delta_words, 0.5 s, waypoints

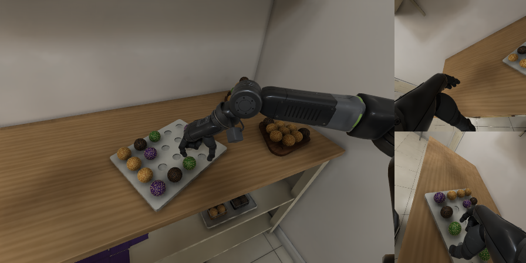R 10 372 341, 1 100 1, -98 1 19, 40, tips 15 9 124, 15 84 125, 7 43 74, -10 40 66, -21 39 60. L -339 209 97, 0 100 0, 68 0 -73, 96, tips 15 12 123, 21 -106 124, 4 -106 125, -13 -107 122, -28 -104 102. Base. Head -15 33. Camera 451, 2 63 77, 100 -3 0

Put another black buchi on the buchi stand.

R left 68 near 34 ccw 12 close 1t500500500i500500500m500500500r500500500l500500500 L left 1 B500500500 E500500
